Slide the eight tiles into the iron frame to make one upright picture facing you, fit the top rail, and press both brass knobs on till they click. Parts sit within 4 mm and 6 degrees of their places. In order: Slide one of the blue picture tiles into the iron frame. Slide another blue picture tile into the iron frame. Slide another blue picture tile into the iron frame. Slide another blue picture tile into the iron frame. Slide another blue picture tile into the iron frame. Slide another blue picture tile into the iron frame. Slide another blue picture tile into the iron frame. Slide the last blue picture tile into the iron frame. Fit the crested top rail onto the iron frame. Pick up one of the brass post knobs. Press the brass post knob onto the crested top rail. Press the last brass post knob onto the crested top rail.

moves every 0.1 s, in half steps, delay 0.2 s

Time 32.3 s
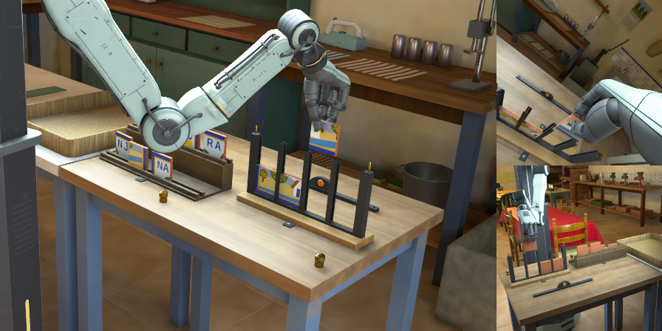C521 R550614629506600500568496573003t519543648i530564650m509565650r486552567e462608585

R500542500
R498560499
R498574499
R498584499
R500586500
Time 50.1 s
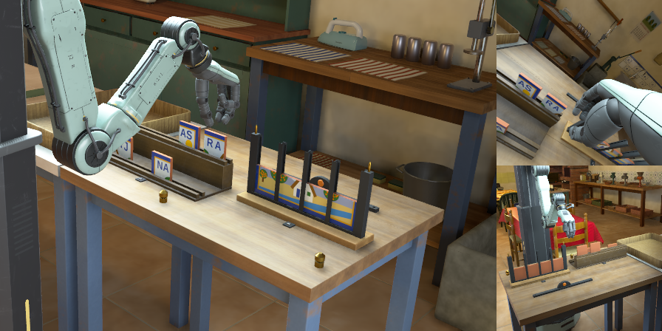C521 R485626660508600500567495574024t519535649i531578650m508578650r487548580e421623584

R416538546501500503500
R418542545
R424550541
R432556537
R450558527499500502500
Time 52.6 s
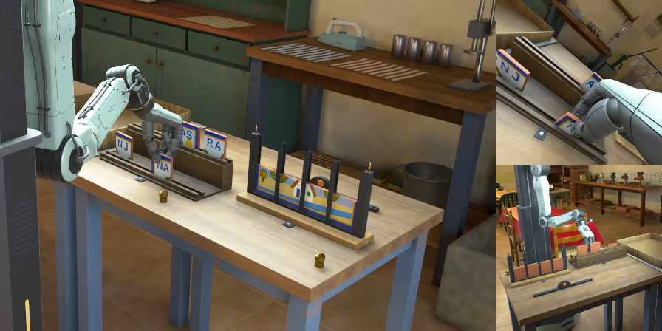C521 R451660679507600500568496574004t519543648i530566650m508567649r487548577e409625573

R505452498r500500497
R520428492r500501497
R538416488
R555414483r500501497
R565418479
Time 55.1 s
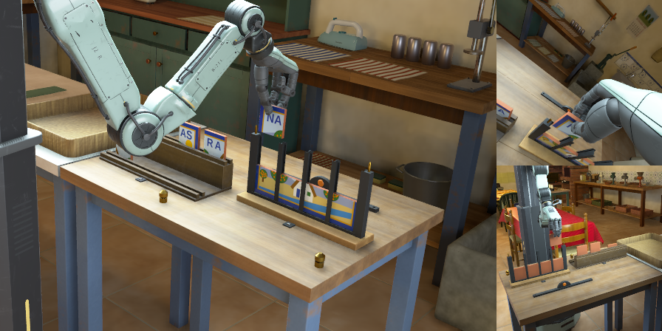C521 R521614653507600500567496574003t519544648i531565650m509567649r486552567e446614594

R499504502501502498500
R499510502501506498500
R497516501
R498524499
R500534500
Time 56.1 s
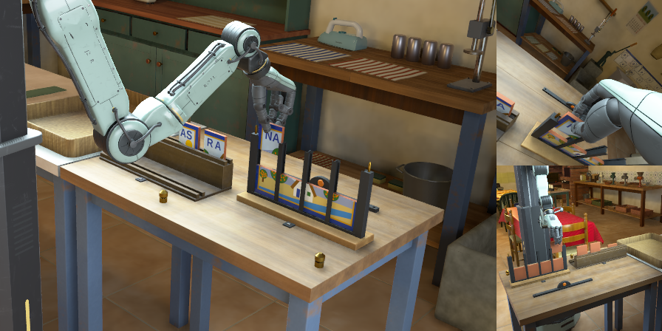C521 R521629654507600500569495572003t519544648i531565650m509567649r486552567e438618589

R500528500
R500518500t503520493i498489496m499490496
R500508500t501507498i499496499m499497499
Rt500499500i500501500m500501500
hold
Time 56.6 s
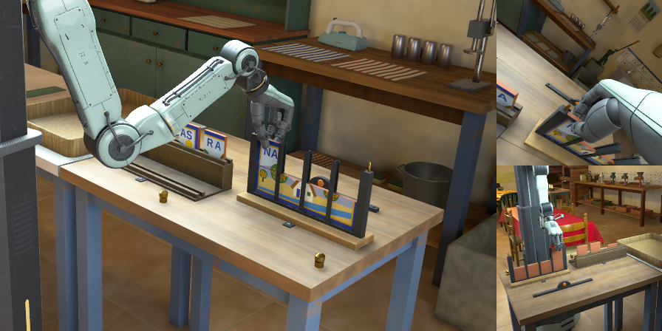C521 R521636654507600500569495572003t520544648i531566650m509567650r486552567e435619588

Ri500501500
Rt500500499m500501500
Rt500498500i500503500m500503500
Rt500493500i500509499m500508499r500498503
Rt500491500i500511499m500508500r501497507
Rt500494500i500508499r501497508
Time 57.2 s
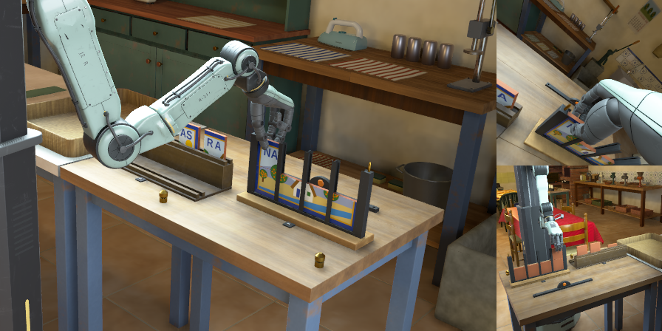C521 R521636654508600500569495572010t519540648i531569651m509570650r486552567e435620587

Rt500499500i500503500r501498508
hold
Rr500500504
hold
hold
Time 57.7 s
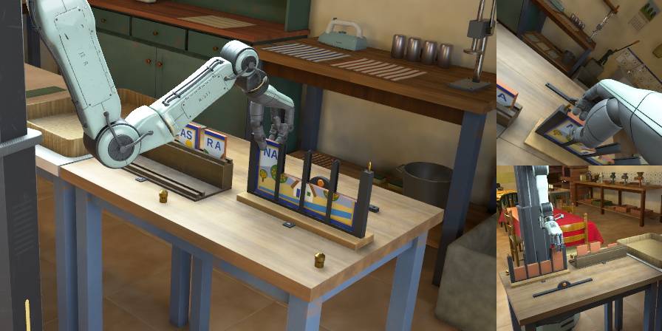C521 R521636654508600500569495572024t519535648i531578650m509577650r487548579e435620587

R500480500
R498456499
R494442504
R487442512
R468450525500498500500
R450460539
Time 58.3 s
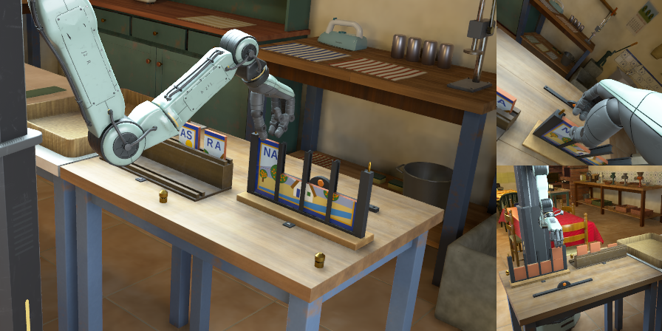C521 R520626654508600500569495572024t519535648i531578650m509577650r487548580e439618591

R435476551499498502500
R423492560
R421508561
R423520560499498502500
R429532555
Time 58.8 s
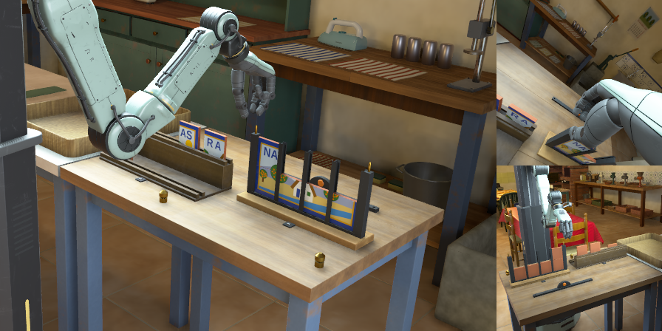C521 R504619667507600500568495573024t519535648i531578650m509577650r487548580e434618596

R436540549
R451546536502498501500
R470544523
R486536510
R497524501
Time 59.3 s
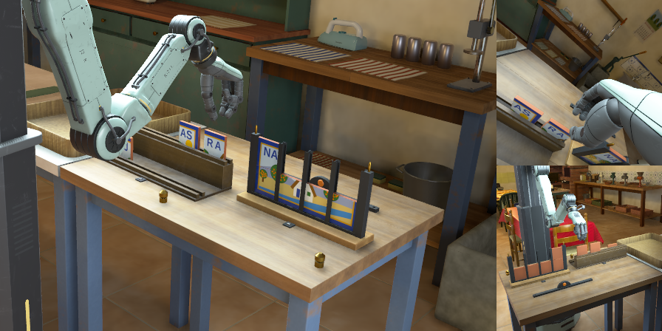C521 R488628680507600500568496573024t519535648i531578650m509577650r487548580e426620596

hold
R500502500
R500500500
hold
R500504500i500499500m499498500
R500518500t500504500i500496500m499495500
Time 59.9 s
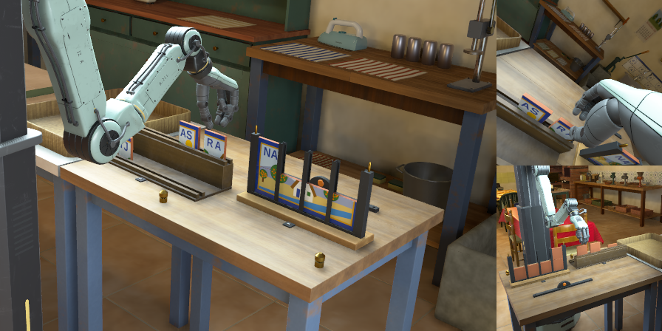C521 R486634681507600500567495574024t519535648i531578650m509577650r487548580e424621594

R501534498i500496500
R501538498i500496500m500495500
R500534500t500503500i500495500m500495500
R500520500t500503500m500495500
Rt500503500i500495500m500495500
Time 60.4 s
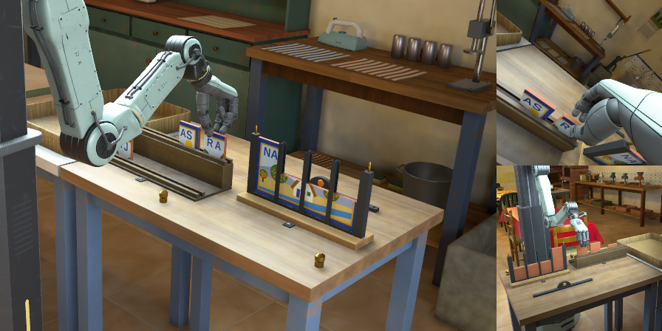C521 R486640681506600500567496574015t519538648i531574650m508572650r487548580e422622591

R500500500t500503500i500495500m500495500
Rt500501500i500495500m501500500
Rt500499500i500495500
Rt500501500i500499500m500498499
Rt501512497i498496498m499493497r500500498
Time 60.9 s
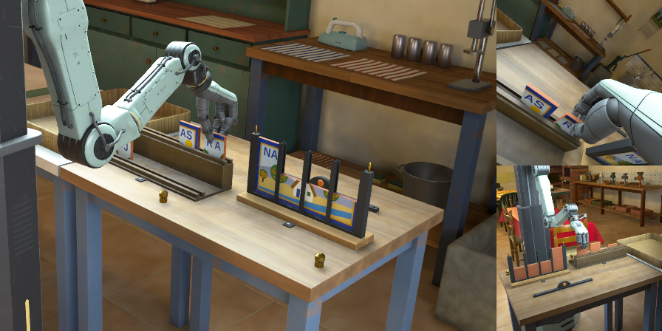C521 R486643681507600500567495574007t520541649i531567650m508567650r487548580e422622590

Rt502523492i497492496m499489495r500500496
R500496500t503528489i497488495m499487494
R500476500r500500496
R503450499i498487495m498486494r500500497
R508422494m498486493r500500497
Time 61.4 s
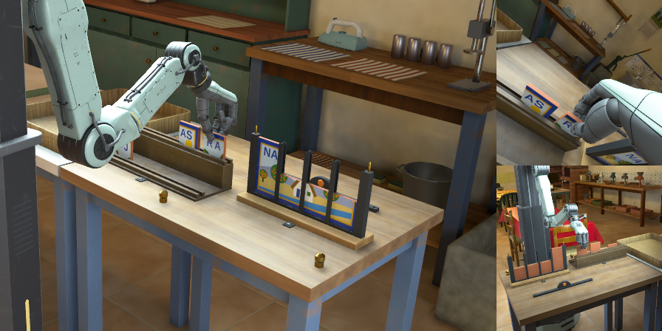C521 R486642681506600500567495574003t520543648i530565650m509566650r487548576e422622591

R515404486r500500497
R530400477
R541406468r500501497
R553416459
R562426452
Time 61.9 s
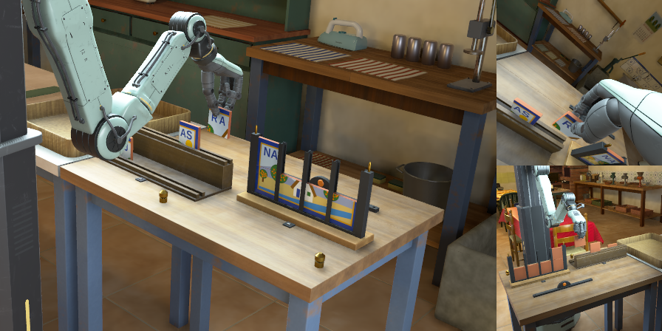C521 R491619677507600501567495574003t520543648i531565650m509565650r487549571e431618599

R569440444r500501498
R575450440
R578464436
R580476435r499502499
R580488435
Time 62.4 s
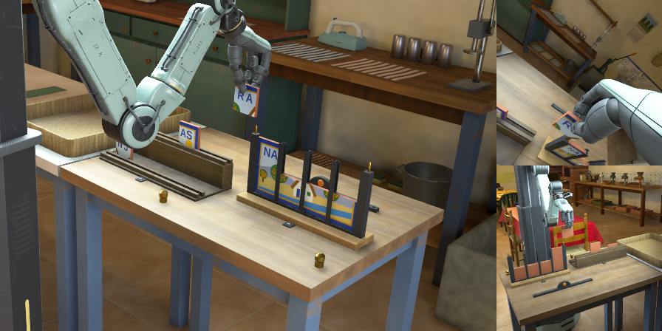C521 R507603664507600501567495574003t520543648i531565650m509565650r487550568e444613601

R580500435
R575516440
R563530448
R546544461
R527548478
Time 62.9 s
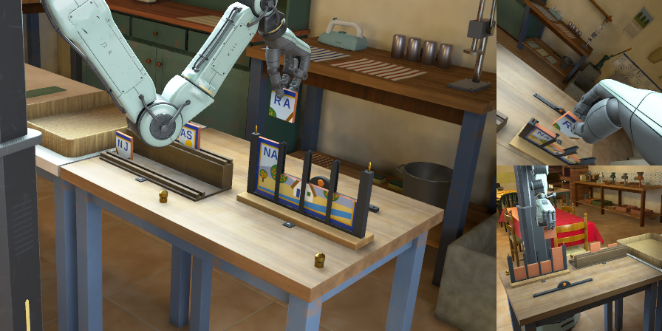C521 R529602646506600501567495574003t520543648i531565650m509565650r486552567e457609594

R512540491
R501526498
R498512499
hold
hold
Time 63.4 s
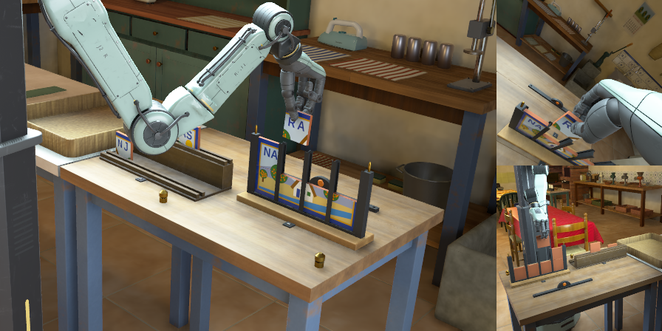C521 R537613640506600500567496574003t520543648i531565650m509565650r486552567e455611589

R499504502499496497500
R499512504500492494500
R497518501
R498524499t502525490m498486492
R500532500
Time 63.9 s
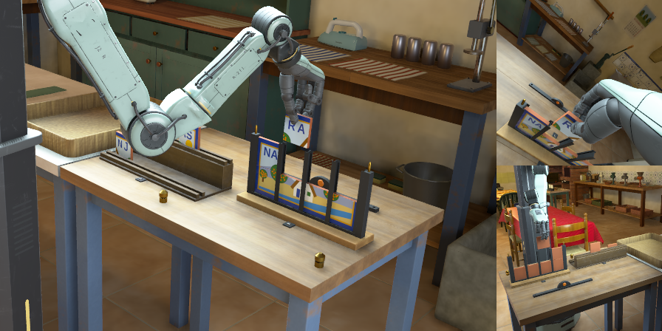C521 R537615641509600500565494576003t520543648i531565650m509565650r486552567e453612589

R500542500
R500552500
R500558500
R498552499
R498540499
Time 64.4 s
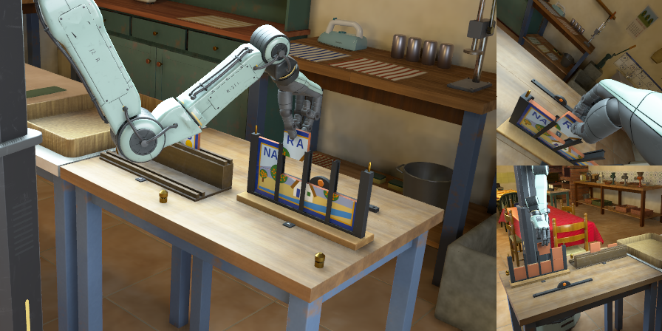C521 R537625641509600501565494576003t519543648i531565650m507565650r486552567e448615586

R500528500
R500518500t501519493i498490496m500490495
Rt500507498i499497499m500496498
R498502499t500499500i500501500m500501500
hold
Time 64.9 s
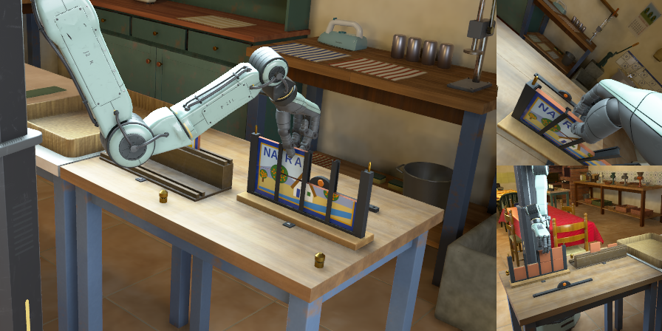C521 R537636641509600501565494576003t519543648i531565650m507565650r486552567e443617584

R500500500i500501500m500501500
Rt500500499i500501500
Rt500498500i500503500m499503500
Rt500493500i500509500m500509500r500498503
Rt500491501i500510500m500511500r501497507
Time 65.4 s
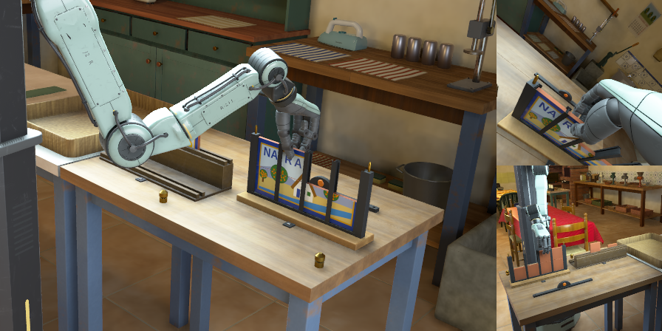C521 R537636641509600501565493576007t519541648i531567650m507567650r486552567e443617584

Rt500494501m501508500r501497508
Rt500499500i500503500m501503500r500498508
Rt500502500
Rr500500503
Rr500500502
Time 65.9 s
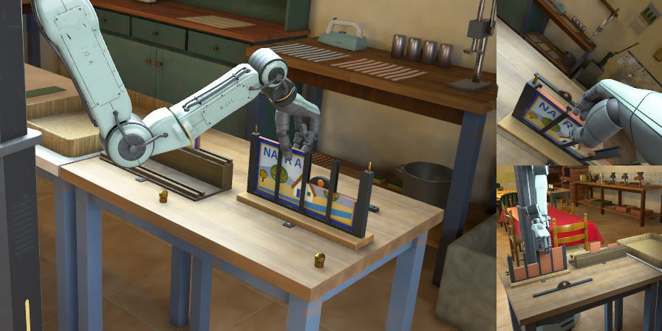C521 R537636641509600501565493576026t519533649i531578650m508578650r487548576e443617584

hold
Rr500500501
hold
R500496500
R500478500
R497456501
R492442506
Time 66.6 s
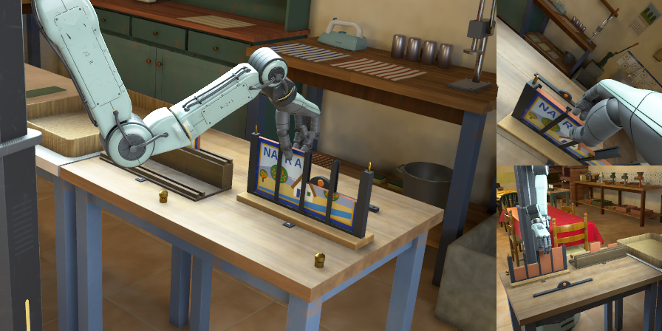C521 R537634641509600501565493576024t519535649i531578650m508578650r486548580e444617585

R481440512
R456448527
R434456542499502502500
R421468550
R415478555499502502500
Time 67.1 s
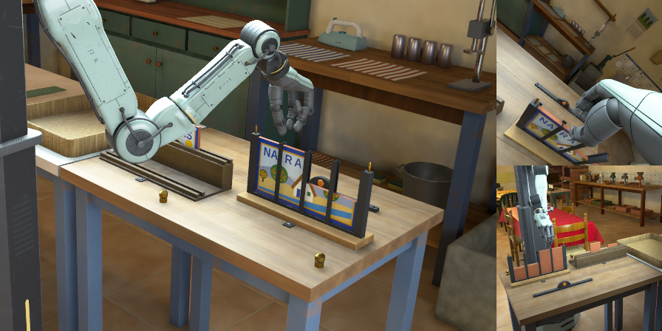C521 R530621645509600501565493576024t519535649i531578650m508578650r486548580e446616588

R413488554499502502500
R415494555499502502500
R414500556500502500500
R412504556500502500500
R410506555499502502500
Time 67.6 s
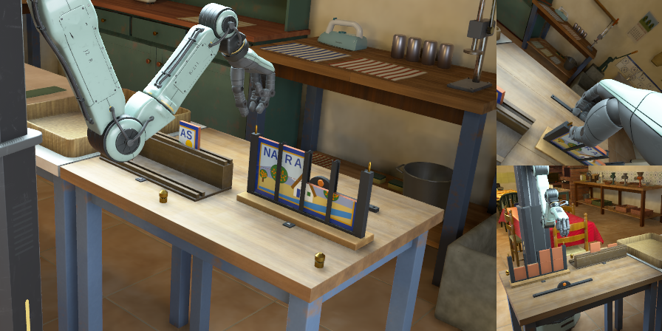C521 R506616660509600500567494574024t519535649i531578650m508578650r486548580e437618593

R412508556501502503500
R415510555501502503500
R415512555
R412516556499502502500
R412518556
